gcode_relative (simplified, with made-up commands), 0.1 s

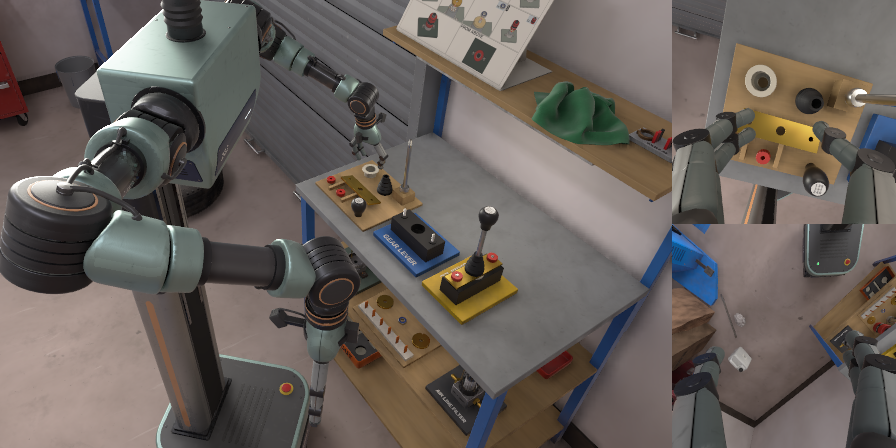R 394 -408 380, 0 0 -100, 0 100 0, 126, tips 0 -75 146, 12 74 147, -12 74 147. L 335 523 122, 11 18 -98, 84 -54 0, 62, tips 0 40 145, 12 -39 147, -12 -39 147. Base. Camera 495 -892 1152, -13 72 -68, 98 20 2

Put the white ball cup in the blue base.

T2 G91 G1 X-1.2 Y17.7 Z-6.1 A-2.3 B1.5 C2.0 S64.0
